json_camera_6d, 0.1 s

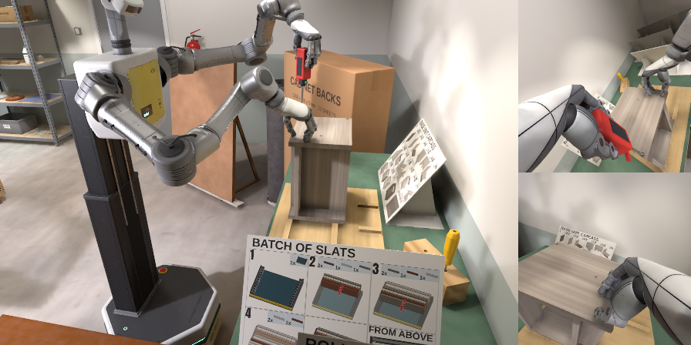R 133 -130 1201, 14 68 72, 97 6 -24, 24, tips 15 31 134, 24 70 136, 7 71 135, -11 71 131. L 168 -390 1308, 6 90 43, -68 -28 68, 35, tips 12 -12 136, 27 -63 136, 7 -65 139, -12 -50 130. Base. Camera 1509, -3 -89 -45
{"right": {"position": [0.133, -0.130, 1.201], "rotation": [0.202, -0.735, 0.647, 0.970, 0.056, -0.239], "gripper": 0.024, "thumb": [0.015, 0.031, 0.134], "index": [0.024, 0.070, 0.136], "middle": [0.007, 0.071, 0.135], "ring": [-0.011, 0.071, 0.131]}, "left": {"position": [0.168, -0.390, 1.308], "rotation": [-0.733, 0.326, -0.596, -0.677, -0.279, 0.681], "gripper": 0.035, "thumb": [0.012, -0.012, 0.136], "index": [0.027, -0.063, 0.136], "middle": [0.007, -0.065, 0.139], "ring": [-0.012, -0.050, 0.130]}, "base": [0.000, 0.000, 0.000]}

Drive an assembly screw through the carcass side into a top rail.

{"right": {"position": [0.134, -0.117, 1.209], "rotation": [0.210, -0.745, 0.633, 0.971, 0.084, -0.224], "gripper": 0.024, "thumb": [0.016, 0.030, 0.134], "index": [0.024, 0.070, 0.136], "middle": [0.007, 0.070, 0.135], "ring": [-0.014, 0.083, 0.136]}, "left": {"position": [0.172, -0.389, 1.309], "rotation": [-0.733, 0.326, -0.597, -0.678, -0.281, 0.680], "gripper": 0.021, "thumb": [0.012, -0.058, 0.126], "index": [0.020, -0.036, 0.123], "middle": [0.006, -0.048, 0.132], "ring": [-0.012, -0.049, 0.129]}, "base": [0.000, 0.000, 0.000]}
